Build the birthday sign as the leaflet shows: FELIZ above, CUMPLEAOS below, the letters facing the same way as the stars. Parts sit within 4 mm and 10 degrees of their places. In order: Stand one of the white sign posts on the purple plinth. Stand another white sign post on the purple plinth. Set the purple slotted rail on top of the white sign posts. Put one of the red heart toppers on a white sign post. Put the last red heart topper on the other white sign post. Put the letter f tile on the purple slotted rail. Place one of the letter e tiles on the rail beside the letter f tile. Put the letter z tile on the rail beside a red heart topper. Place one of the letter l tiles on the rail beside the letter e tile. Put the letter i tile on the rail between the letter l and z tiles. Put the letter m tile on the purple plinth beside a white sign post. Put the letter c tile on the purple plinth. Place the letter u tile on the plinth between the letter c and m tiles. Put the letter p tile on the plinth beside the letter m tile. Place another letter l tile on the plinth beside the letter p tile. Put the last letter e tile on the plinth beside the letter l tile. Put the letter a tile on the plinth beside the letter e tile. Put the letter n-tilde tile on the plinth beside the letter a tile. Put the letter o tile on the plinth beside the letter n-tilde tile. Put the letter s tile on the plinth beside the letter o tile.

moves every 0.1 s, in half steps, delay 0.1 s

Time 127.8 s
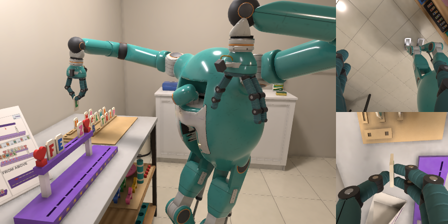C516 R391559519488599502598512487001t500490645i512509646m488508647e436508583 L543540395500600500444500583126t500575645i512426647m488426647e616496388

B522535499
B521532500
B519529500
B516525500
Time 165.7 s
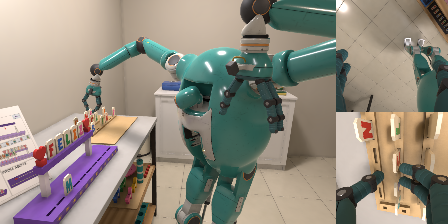C516 R386595590477597503597523488022t500480646i512519646m488519647e463502602 L546540385500600500443500582126t500575645i512426647m488426647e619496378

R502536500
R500520500
hold
R500500500
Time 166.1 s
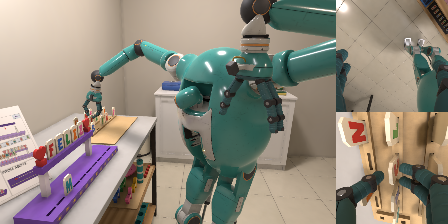C516 R386601590476597503596524488022t500480646i512519646m488519646e461505601 L546540385500600500443500582126t500575645i512426647m488426647e619496378

hold
Rt500505500i500496500m500496500
R500504500m500495500
R500506500500502500500t500506500i500496500
R500506502t500505500i500496500m500495500
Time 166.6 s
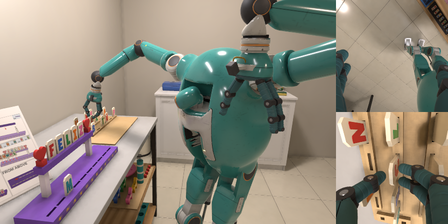C516 R386602590476597503596524488015t500484646i512516646m488516647e461505601 L546540385500600500443500582126t500575645i512426647m488426647e619496378

Rt500505500i500496500m500495500
Rt500505500i500496500m500495500
Rt500505500i500495500m500495500
Rt500503500i500495500m500498500
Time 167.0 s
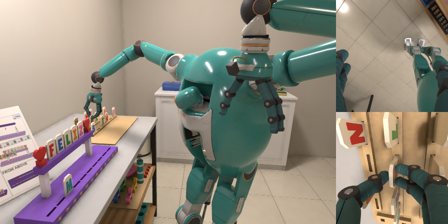C516 R386602590476597503596524487005t500489646i512512646m488511647e461505601 L546540385500600500443500582126t500575645i512426647m488426647e619496378

Rt500502499i500499500
R502496500t500505498i500498499m500496499
R504490499t500508496i500496498m500494497
R508486498t500510495i500494497m500492496
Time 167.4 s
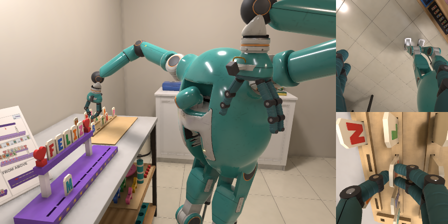C516 R386602590476597503596524487003t500490646i512511647m488510647e462504601 L546540385500600500443500582126t500575645i512426647m488426647e619496378

R512486498
R512482498t500509496i500493497
R512476498m500492497
R508468498t500508497
